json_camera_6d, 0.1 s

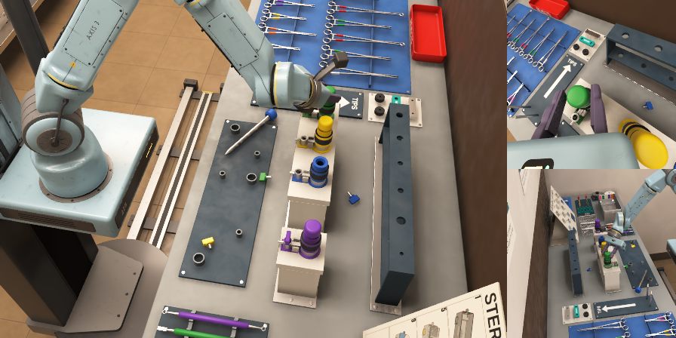R 174 -156 1065, 68 1 73, 55 65 -52, 38. Base. Camera 917, 0 -63 -77
{"arm": {"position": [0.174, -0.156, 1.065], "rotation": [0.478, -0.762, -0.438, 0.552, 0.648, -0.525], "gripper": 0.038}, "base": [0.000, 0.000, 0.000]}

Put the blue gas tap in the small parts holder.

{"arm": {"position": [0.171, -0.156, 1.061], "rotation": [0.478, -0.762, -0.438, 0.552, 0.648, -0.525], "gripper": 0.038}, "base": [0.000, 0.000, 0.000]}
